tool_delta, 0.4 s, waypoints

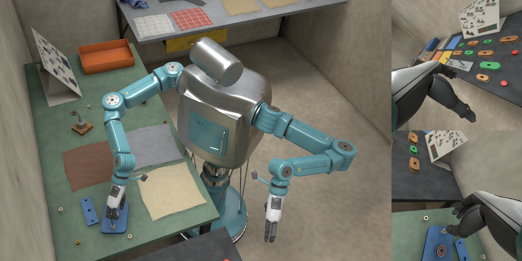R -267 1357 802, 0 100 -1, -43 -1 -90, 29, tips 15 25 124, 21 69 125, 4 69 125. L 302 1229 686, 0 100 0, 10 0 99, 96, tips 15 12 123, 21 -106 124, 4 -106 125. Base. Camera 1512, 2 73 68, 100 -3 0

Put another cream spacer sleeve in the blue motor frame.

R545513525501500488501t500500500i500500500m500501500 L500500500
